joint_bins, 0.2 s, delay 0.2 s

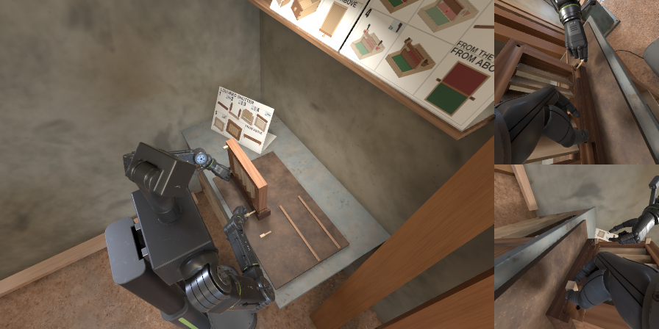R joints 25 10 -86 95 -12 -48 -4, 341 155 77, 64 1 -77, -2 100 -1, 4, tips 13 27 104, 14 49 105, 5 38 53, -8 36 48, -18 35 43. L joints -45 54 20 118 77 -43 -71, 332 373 140, 29 18 -94, -46 89 3, 13, tips 12 -21 105, 13 -58 106, 6 -36 62, -8 -34 56, -18 -32 50. Torso joints 877. Base. Camera 112 -436 1278, 25 57 -78, 88 -46 -5

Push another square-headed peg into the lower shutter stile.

128 128 128 128 128 128 128 0 128 126 129 128 129 129 128 127 130 128 127 129 128 128 128 127 128 128 128 128 128 128 44 128 128 128 128 128 128 128 128 128 128 128 128 128 128 128 128 128 128 128
